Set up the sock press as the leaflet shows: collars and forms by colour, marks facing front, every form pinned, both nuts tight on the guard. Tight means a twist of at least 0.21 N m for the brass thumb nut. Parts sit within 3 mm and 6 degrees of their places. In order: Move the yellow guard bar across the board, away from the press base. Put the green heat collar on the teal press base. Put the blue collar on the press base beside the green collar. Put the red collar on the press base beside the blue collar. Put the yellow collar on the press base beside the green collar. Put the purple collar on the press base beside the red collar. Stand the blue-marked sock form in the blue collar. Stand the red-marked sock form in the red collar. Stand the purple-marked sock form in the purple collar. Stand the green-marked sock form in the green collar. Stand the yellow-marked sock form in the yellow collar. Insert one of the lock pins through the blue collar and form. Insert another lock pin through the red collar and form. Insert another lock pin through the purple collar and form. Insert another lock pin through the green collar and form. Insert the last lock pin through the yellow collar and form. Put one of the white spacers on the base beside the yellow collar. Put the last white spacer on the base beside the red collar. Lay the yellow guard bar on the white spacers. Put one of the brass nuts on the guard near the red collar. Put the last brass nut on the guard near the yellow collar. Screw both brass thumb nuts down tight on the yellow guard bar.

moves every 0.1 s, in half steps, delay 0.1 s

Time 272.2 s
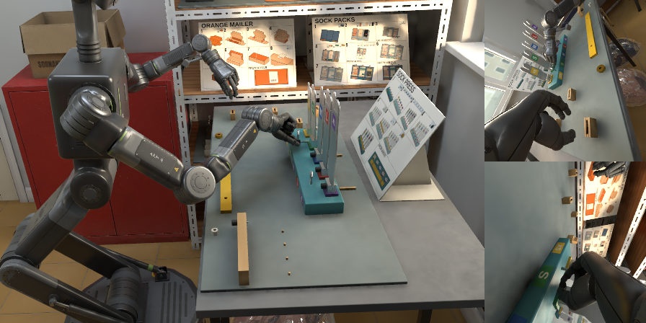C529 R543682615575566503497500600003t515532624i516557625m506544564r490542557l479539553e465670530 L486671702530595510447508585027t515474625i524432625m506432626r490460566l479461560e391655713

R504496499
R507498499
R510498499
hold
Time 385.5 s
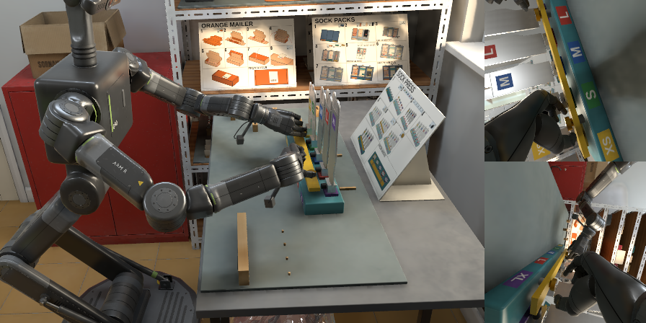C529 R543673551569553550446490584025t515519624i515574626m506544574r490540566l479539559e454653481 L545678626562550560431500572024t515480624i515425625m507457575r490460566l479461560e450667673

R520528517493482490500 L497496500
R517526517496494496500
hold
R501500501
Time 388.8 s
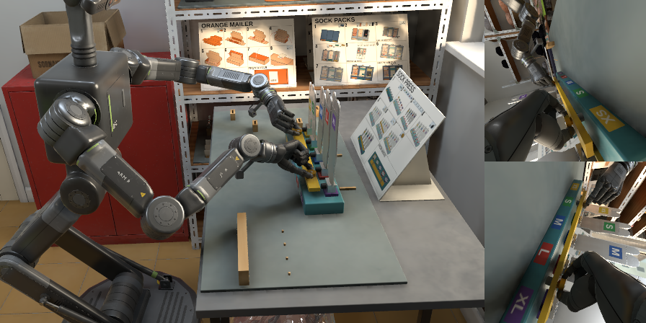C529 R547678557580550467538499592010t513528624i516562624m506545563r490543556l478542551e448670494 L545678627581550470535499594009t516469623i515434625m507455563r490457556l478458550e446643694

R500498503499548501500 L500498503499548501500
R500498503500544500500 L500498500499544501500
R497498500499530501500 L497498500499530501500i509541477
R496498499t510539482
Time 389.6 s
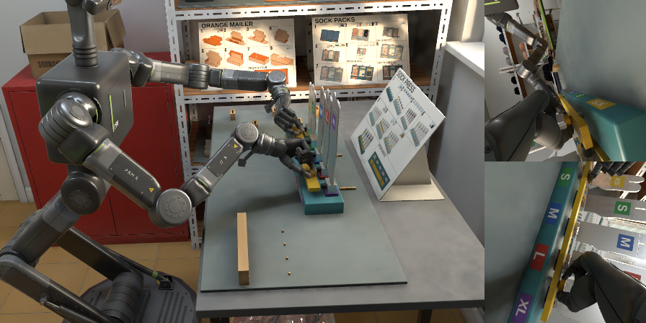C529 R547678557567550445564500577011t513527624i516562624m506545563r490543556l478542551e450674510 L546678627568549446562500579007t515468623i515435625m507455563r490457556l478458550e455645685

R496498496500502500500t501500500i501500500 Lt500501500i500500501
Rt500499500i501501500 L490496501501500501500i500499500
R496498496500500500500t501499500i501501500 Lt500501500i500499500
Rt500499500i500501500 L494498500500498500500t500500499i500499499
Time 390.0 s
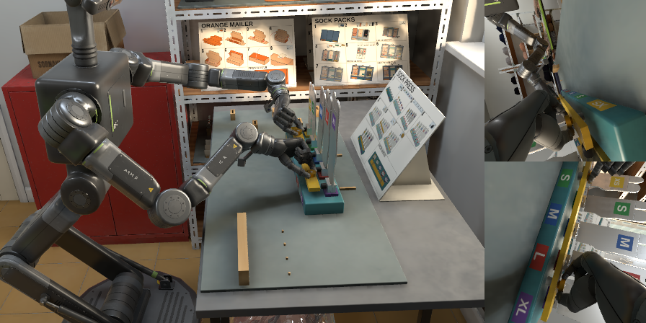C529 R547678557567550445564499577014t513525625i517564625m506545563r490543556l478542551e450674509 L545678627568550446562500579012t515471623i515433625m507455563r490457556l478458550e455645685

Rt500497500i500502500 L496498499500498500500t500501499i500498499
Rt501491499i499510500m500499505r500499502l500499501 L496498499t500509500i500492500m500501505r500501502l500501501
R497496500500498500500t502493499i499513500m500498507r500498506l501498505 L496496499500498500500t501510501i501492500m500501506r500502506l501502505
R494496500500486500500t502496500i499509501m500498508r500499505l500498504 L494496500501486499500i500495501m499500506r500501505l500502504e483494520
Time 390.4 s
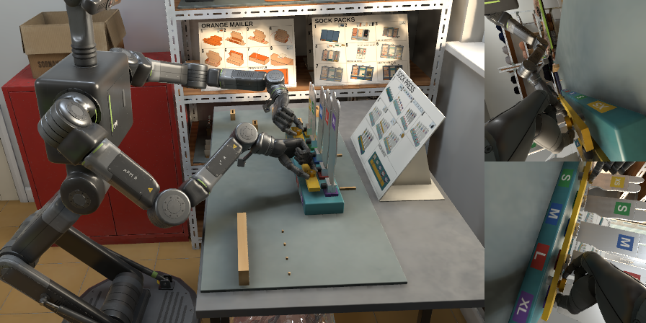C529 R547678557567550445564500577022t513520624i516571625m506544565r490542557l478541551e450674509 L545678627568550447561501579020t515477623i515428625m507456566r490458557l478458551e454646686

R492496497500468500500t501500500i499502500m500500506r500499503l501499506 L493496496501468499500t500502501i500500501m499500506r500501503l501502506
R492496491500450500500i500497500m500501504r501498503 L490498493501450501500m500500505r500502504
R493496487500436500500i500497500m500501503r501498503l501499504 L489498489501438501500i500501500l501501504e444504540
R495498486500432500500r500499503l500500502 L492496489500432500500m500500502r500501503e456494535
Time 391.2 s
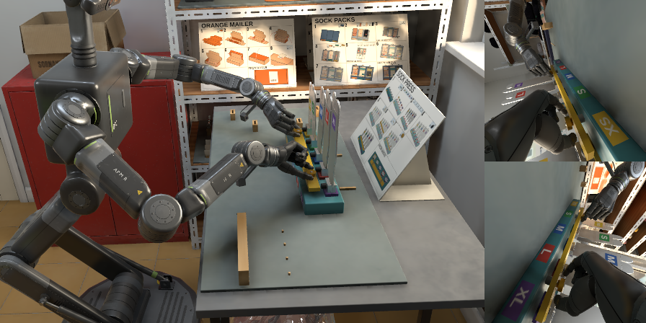C529 R546678556586550489512501599025t515519624i515574625m506543574r490540565l478539559e449663484 L544678627586551493509500600025t515481624i515425626m506456574r490460565l479461559e443641697

R499496493500472500500t500501500 L496496490499474499500
R497498491500474500500 L496496490500474500500
R499498490500474500500e509464477 L497498491500474500500
R500498492501472501500e506478489 L500496494500472500500e493566476
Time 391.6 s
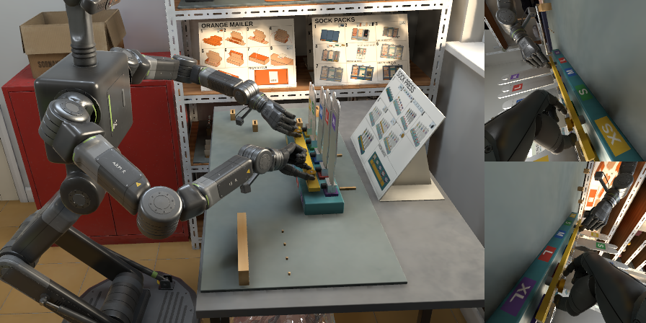C529 R546678556587550504495501600024t515519624i515574625m506543574r490540566l479539559e451655478 L544678626586551507492500600025t515481624i515425626m506456574r490460566l479461559e443642696

R502498493501466501500e504498501 L502496493501464499500e492588460
R500496492500458500500e504516518 L502496493501456499500e495604441
R500496492500452500500e507530535 L502498493501450499500
R499496493501448499500 L502498493501450499500e508586422
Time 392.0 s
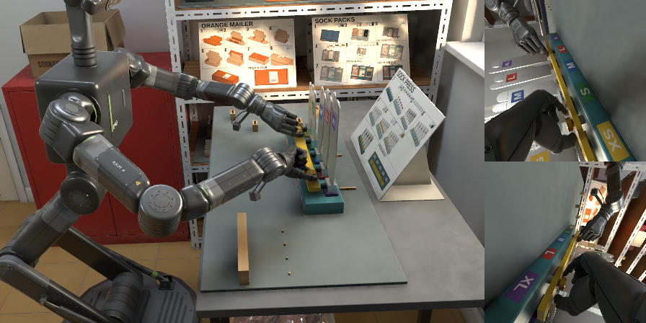C529 R547678555583551524472501596024t515519624i515574625m506543574r490540566l479539559e451653477 L544678626582551527469500595025t515481624i515425626m506456574r490460566l479461559e442656690

R503498492500444500500 L503496492501444499500e517584403
R506496492500438500500 L504498490500436500500
R504494493501450499500 L503498492500448500500
R500496497501472499500 L500498494501470499500
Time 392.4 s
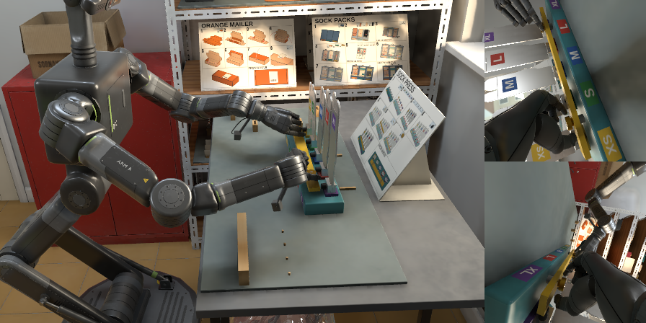C529 R547678555568550553439500579024t515519624i515574625m506543574r490540566l479539559e457654486 L545678626567551554437500577025t515481624i515425626m506456574r490460566l479461559e444672673

R497498500
L496496499
hold
hold
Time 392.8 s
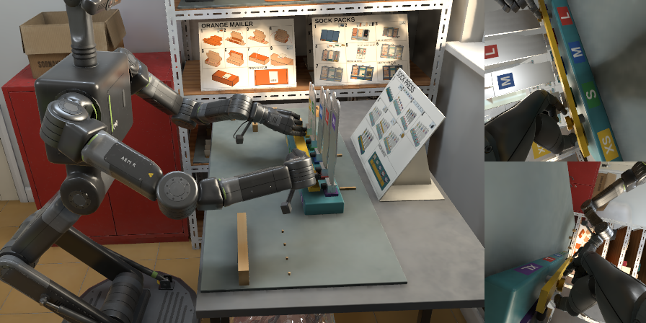C529 R547678555565550558434500575024t515519624i515574625m506543574r490540566l479539559e460652490 L544677626563550560431500572025t515481624i515425626m506456574r490460566l479461559e446675667

hold
hold
hold
R499500501500498500500t500503500i499496500 L500498500t500496500i500505500
Rt500509500i499491500 L501500501t500491500i500510500
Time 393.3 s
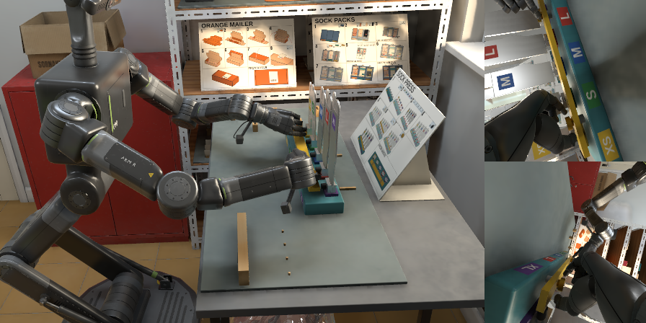C529 R547678555565550557434500575024t515519624i515574625m506543574r490540566l479539559e460652491 L545678625563550560431500572025t515481624i515425626m506456574r490460566l479461559e446675667

R500500503t500511500i500488500 Lt500488500i500513500
Rt500510500i500494500 L501500501t500489500i500506500
R499498501t500499500 Lt500501500i500504500
R499500501500502500500t502514495i503483494m500500499r500500499l500500499 L500498500500502500500t502485495i503517494m500500499r500500499l500499499
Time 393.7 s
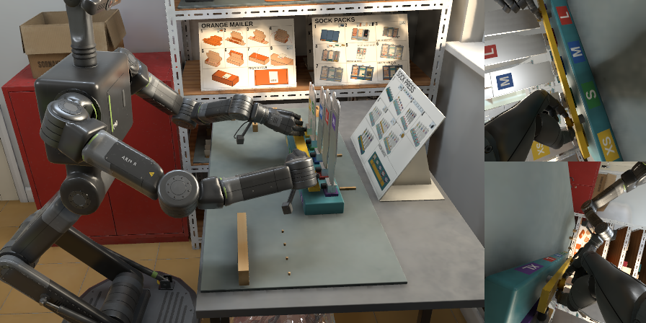C529 R547678555564550558433500574013t515527625i515567626m507543574r490540566l479539559e460651491 L545678626563550560431500572012t515473625i515435626m506456574r490460566l479461559e446675667

R499500504500516500500t503530488i506468486m500500497r500500497l501500497 L499498501500516500500t503469487i506531485m500500497r500500497l500500498
R497500503500532500500t505541480i508459477 L496498504500532500500t505459480i508538478l501500497
R491498503500542500500i508461479m500500497r500500497 L493498507500542500500t505458479i508537479m500500497r500500497l501499497
R491498503500544500500t506540481i508461479m500500497r500500497l501500498 L493498507500544500500t505458479i508539478m500500497r500500497l501499497
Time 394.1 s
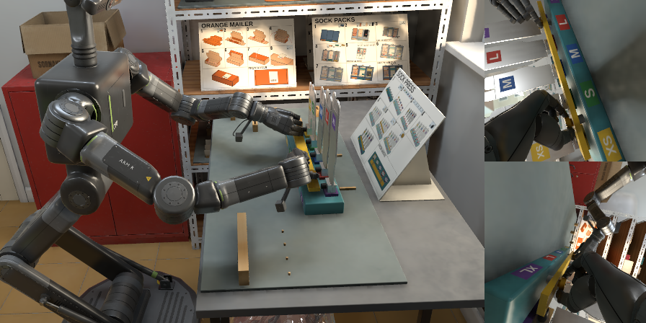C529 R547678556571550549443500582010t515528624i516563625m507544571r490540563l479539557e458654489 L545678626570550551441500580009t516471624i515437625m506456572r490460563l479461557e445673671

R493498504500544500500t506540480m500500497l500500498 L496498504500546500500t504460480i509540477m500500497r500500497
R496500504500544500500t506540480m500500497r500500497l500500498 L497498503500546500500t503462481i509543475m500500497r500500497l500500498
R496498504500544500500m500500497r500500497l500500498 L497500500499546501500t502464482i509542476m500500497r500499497l500500498
R496500504500544500500 L497500500499546501500t501465483i509542477m500500497l500500498
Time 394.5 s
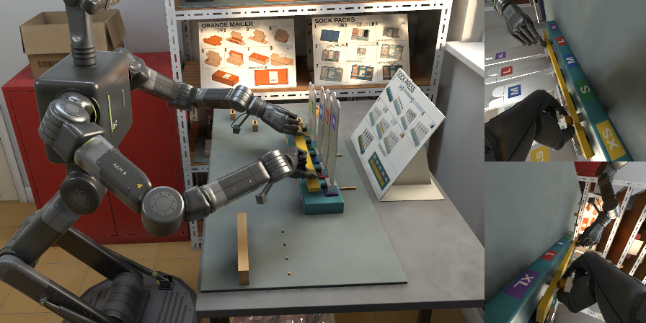C529 R547679556582551527468500595010t513528624i516562624m507544568r490540560l479539554e452657481 L545678627581550531465499594008t518468623i515435626m506456568r490460559l479460554e441665684

R496498504501542499500i507464480m500500497r500501498l500501498 L497500500497546500500
R497498506501540499500 L497500500497546500500t501465484m500500497r499499498l500499498
R499498504501540499500t509541480i507466482m500501497 L499500501497542500500e507434530
R497498503500538500500t510541480i506467483r499501499l500501499 L499500501500540500500e505466514
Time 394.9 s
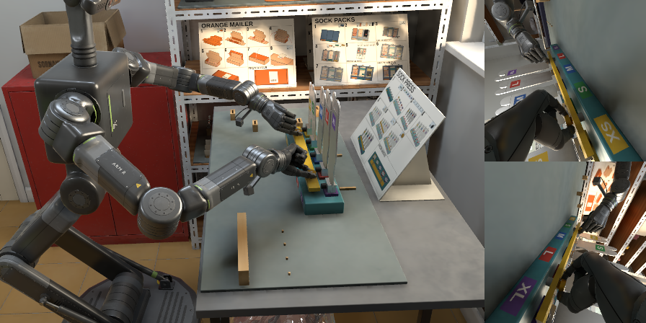C529 R547679557586550505494500600010t512526624i517560623m507544564r491541557l479540552e451656479 L545678627586550508491500600008t518468623i515434626m507456564r490459557l479459552e441651694

R499498501500540500500t511543479 L497500500500540500500t499467485m500499499r500498499l500499499
R499498501497544500500 L499500499500544500500
R499498501497548500500r500501499l500501499 L493498498499546501500t501467484i509544474
R500496500499548499500 L490498501500548500500i509542476
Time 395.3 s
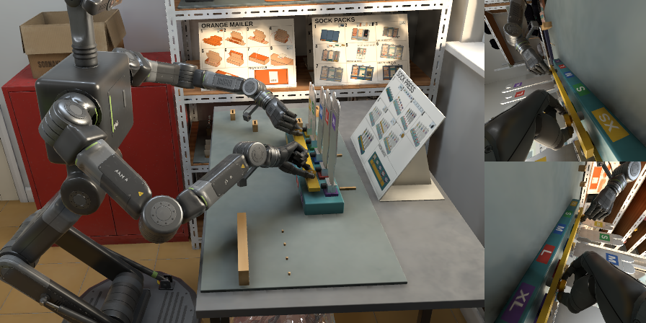C529 R547679557585550485518500598011t511526624i516560623m507545563r490542557l478541552e449665486 L547678627585550487516500599006t515467623i515436625m507455563r490457556l478458550e443647694

R500496500499548499500 L489498503500548500500
R500498500499548499500 L487498504500548500500
R500498500497550500500t513543479i506468485r500501500 L487498504500548500500
R501496499497550500500 L486498505501548501500t505466483i508539479
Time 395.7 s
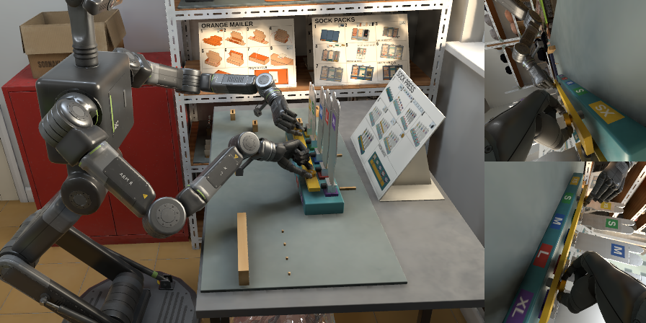C529 R547679557579551465541499591012t511525624i517560623m507545563r490542556l478542551e448673499 L547678627580550466539500592005t514467623i515437625m507455563r490457556l478458550e447652689

R509498497497542500500t508541478i506468483 L484498507501544501500
R507498493499528499500t507540480 Lt505469485i507537481
R506498489t507539481i506470485 L480498508t505471486i507534482
Rt502534485i505470485 L479498510503504503500t505473488i506531484
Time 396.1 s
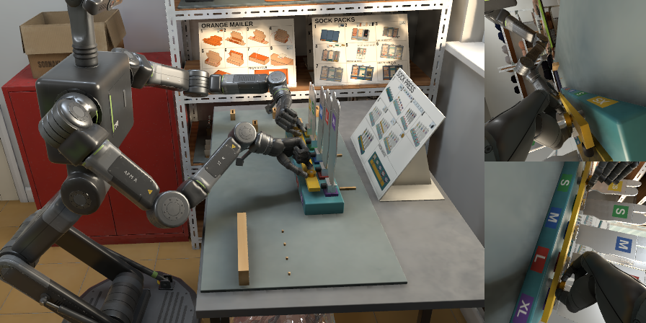C529 R546678558567551446563500577003t518533622i517559624m507545563r490543556l478542551e448676511 L547678626569549447561500579003t514466622i516440625m507455563r490457556l478458550e455652682

Rt500523491i505473487 L481498510t504476490i505528487
Rt499518493i503478490m500500501r500500501l501499501 Lt504479492i505525489
Rt499513496i503484493m500500502 Lt504481493i504522490
Rt498509498i500489496r500499502 Lt503485495i504519493
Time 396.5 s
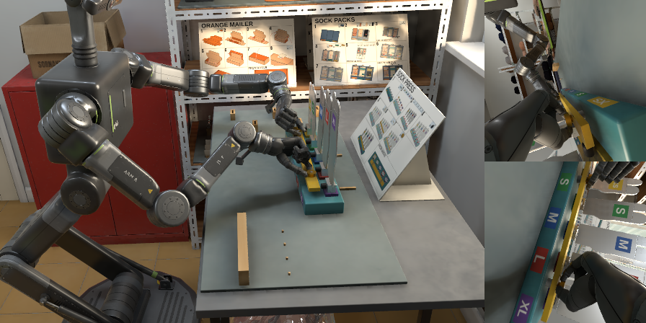C529 R546678558566550445564499577003t521533622i521558624m507545563r490543556l478542551e448676512 L547678626569549446561500579004t514466623i515439625m507455563r490457556l478458550e455651681

Rt496504499i496495498m499500500r500499500 Lt501493498i501508497
Rt499501500i498500500m500500498r500500499l500501499 Lt500499500i499500500
R509502486497498500500t500500499i499501500 Lt500500499i499500500
Rt500499500i500502500r500501499 L489498508503502500500t501499499i500500499
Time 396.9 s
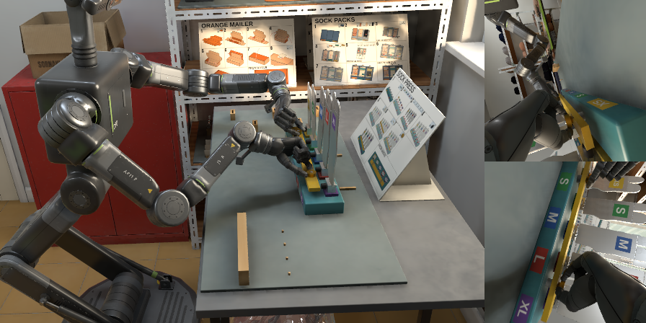C529 R546678558566551445564500577005t519532623i518560624m506545563r490542557l478542551e448676513 L546678627568550446562500579010t512470624i515435626m507455563r490457556l478458550e455651682

Rt500498500i500502500 Lt502499499i501501499
R507500490499498499500t500495500i500505500m500500501 L496500499t502501499i501499499
Rt498488502i499513501m500499505r500498504l500499501 Lt502508500i501494499m500499504r500501502l500501501
R504500490499496499500t496485503i498515501m500498507r500499504l501498505 L496498499t502511501i500492499m500501506r500502506l501502505
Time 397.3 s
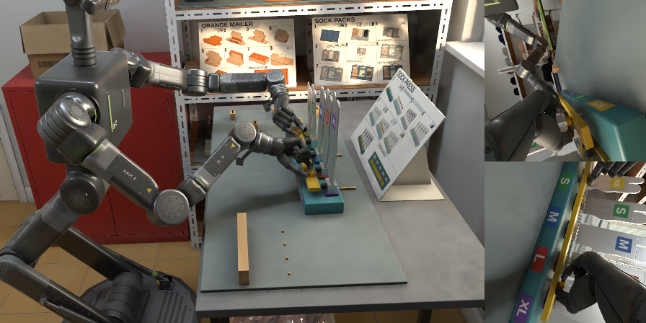C529 R546678558567550445564500577009t519530622i518564624m507545563r490543556l478542551e449676512 L545678628568550446562500578014t514473623i515432626m507455563r490457556l478458550e454651683

R500500494500480500500t495486503i497512501m500498507r500498507l500498504 L489486505t501509501m500500506r500502504l500502504
R492496497500462500500t496491501i498503500m499500506l500498506 L477472514t500503501i499497500m500500506r500502506l501501506
R489494494500442500500t499500500i499498500m499501505r500499505l500499504 L473464518i500500501m500501505r500501505e478482529
R490494490500430500500t501504499r500500502l501499504 L473466515i500501500m500501504l501500504
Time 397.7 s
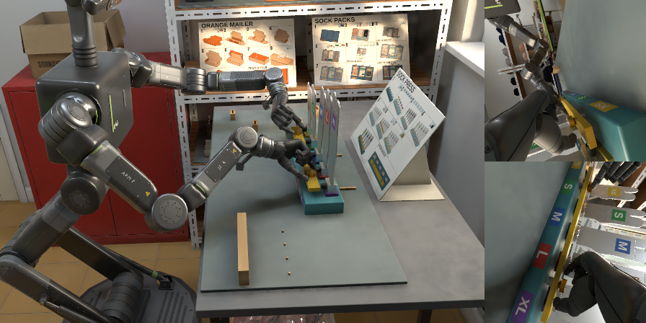C529 R547679557572550452555501583030t514515625i515577625m507542571r490540563l478540556e448675506 L544676629568550446562499578027t515482624i515425625m507455570r490459561l478461555e453650685

R495496486501426499500r500500502 L480472511499500501500t500499500i500501500l500500502
R496498487503436500500t501503500 L489486505r500500501
R497498489503446500500 Lr500500501
R499496490501452501500
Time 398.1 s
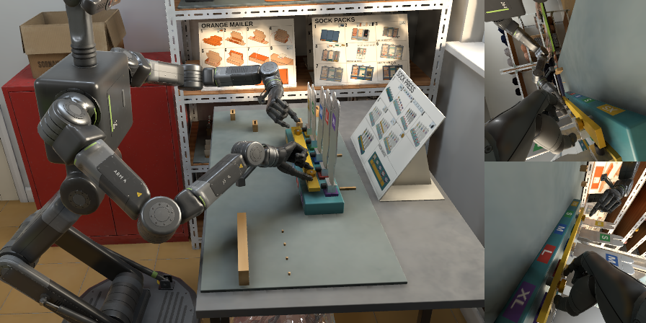C529 R546678557586550490511501599025t515519624i515575625m506543574r490540566l479539560e448666486 L540671631568550446562500578025t515481624i515426625m507456574r490460565l478461559e450648689

R499498487500454500500e515440458
R500496486500452500500e509470483
R500496489501450501500e505502511
R504492490503448500500e512512530
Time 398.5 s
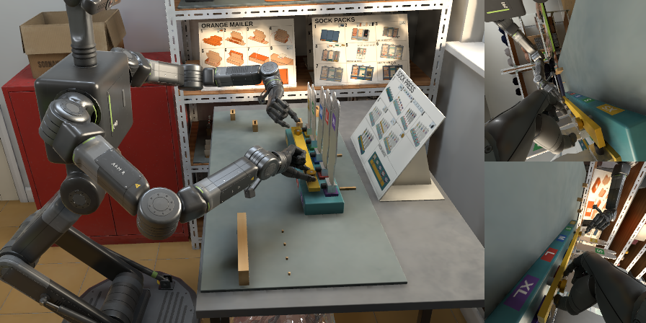C529 R546679556585550516481501598025t515519624i515575625m506543574r490540566l479539560e450655477 L540671631567550446562500578025t515481624i515425625m507456574r490460566l478461559e450648689

R503496492501446499500e519512543
R503498492501442499500e536498557
R503498492500436500500e553474571
R503494494501448499500
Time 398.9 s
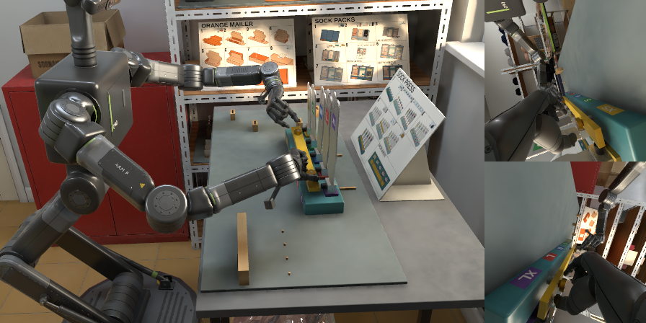C529 R546679555573550546447500585025t515519624i515575625m506543574r490540566l479539560e454657484 L540671631567550446562500578025t515481624i515425625m507456574r490460566l478461559e450648689

hold
hold
hold
hold
